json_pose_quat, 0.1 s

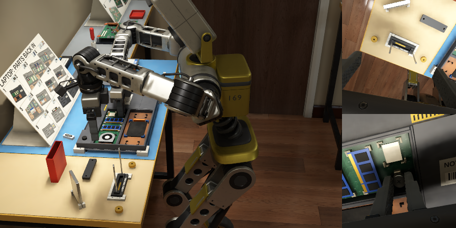R 339 -110 44, 0 0 -100, -18 -98 0, 18. L 381 302 270, 0 0 -100, 0 -100 0, 110. Base. Camera 206 1460 1054, -3 -83 -55, -100 6 -3
{"right": {"position": [0.339, -0.110, 0.044], "rotation": [0.001, -0.996, 0.090, 0.001], "gripper": 0.018}, "left": {"position": [0.381, 0.302, 0.270], "rotation": [0.000, 1.000, 0.001, 0.000], "gripper": 0.110}, "base": [0.000, 0.000, 0.000]}

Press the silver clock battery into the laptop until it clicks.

{"right": {"position": [0.341, -0.110, 0.044], "gripper": 0.000}, "left": {"position": [0.380, 0.302, 0.270]}}
